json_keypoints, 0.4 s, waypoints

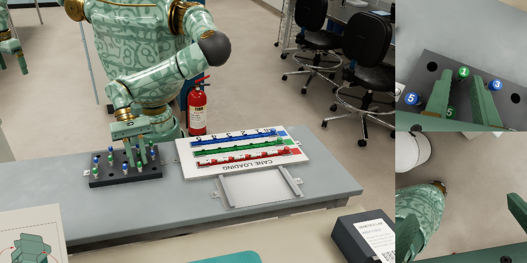R 320 -431 966, 0 0 -100, 0 -100 0, 110. L 542 280 894, 46 46 -75, 70 -71 0, 24. Base. Camera 1077 692 1457, -75 -32 -57, -39 92 0
{"right": {"points": [319.3, -430.3, 1085.8, 319.8, -365.7, 965.6, 319.3, -495.7, 966.0]}, "left": {"points": [485.8, 224.5, 984.4, 557.0, 264.6, 893.8, 526.1, 295.9, 894.0]}, "base": [0.0, 0.0, 0.000]}

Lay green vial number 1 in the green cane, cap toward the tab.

{"right": {"points": [319.9, -430.1, 1086.4, 320.4, -365.5, 966.1, 319.9, -495.5, 966.6]}, "left": {"points": [484.6, 224.8, 987.8, 548.5, 273.1, 897.9, 534.6, 287.4, 897.9]}}
